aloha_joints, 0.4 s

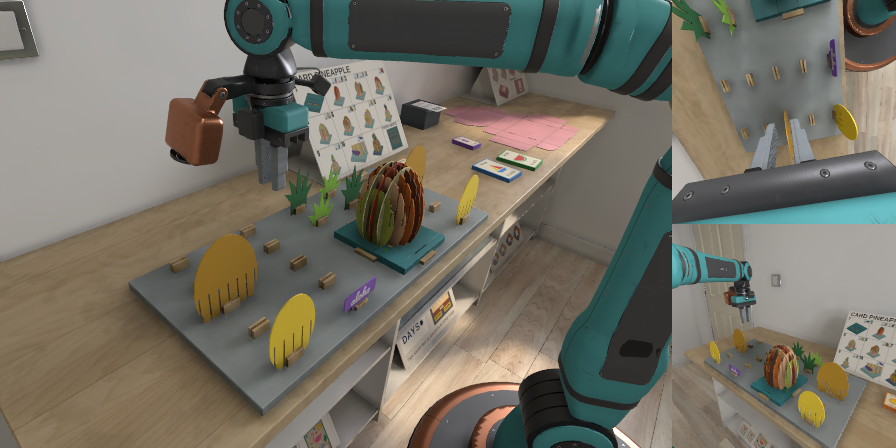R joints -47 -4 96 -1 88 -62, 445 404 231, 1 -1 -100, -95 -31 0, 20. Camera -91 628 520, 71 -46 -53, -51 -86 6
[-0.815, -0.065, 1.681, -0.013, 1.529, -1.076, 0.18]

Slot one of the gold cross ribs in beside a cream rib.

[-0.934, 0.021, 1.654, -0.005, 1.466, -0.957, 0.18]
